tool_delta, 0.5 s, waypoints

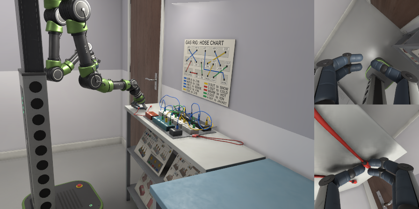R -119 478 1774, -4 78 63, -88 -33 35, 5, tips 0 -12 129, 12 12 131, -12 8 131. L -498 276 1942, -9 94 33, 86 24 -44, 16, tips 0 17 130, 12 -16 131, -12 -16 130. Base. Camera 1334, 1 24 97, 100 -3 0

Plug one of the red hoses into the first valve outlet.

R502498502499500500497t500502500i500498499m500499498 L501500500500500500501t500500500i500501500m500501500 B500500500
